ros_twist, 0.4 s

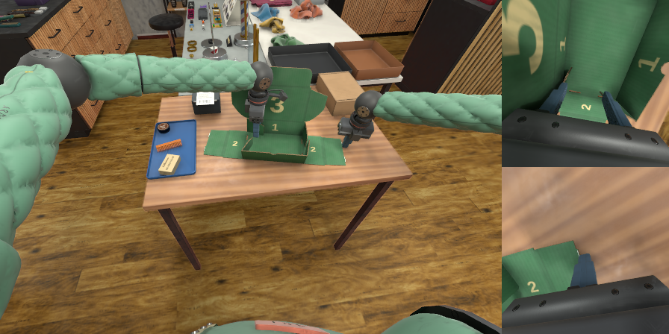R 764 -434 14, 15 1 -99, -24 -97 -4, 0. L 815 -88 80, 2 0 -100, -98 21 -2, 65. Head -5 50. Camera 139 -11 667, 63 -5 -77, -8 -100 0

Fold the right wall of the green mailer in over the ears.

right_twist: {linear: {x: 0.006, y: 0.024, z: 0.055}, angular: {x: 0.16, y: -0.20, z: -0.02}}
right_gripper: {position: 0.000}
left_twist: {linear: {x: 0.002, y: 0.001, z: -0.002}, angular: {x: 0.00, y: 0.00, z: 0.00}}
left_gripper: {position: 0.065}
head: {pan: 0.00, tilt: 0.00}
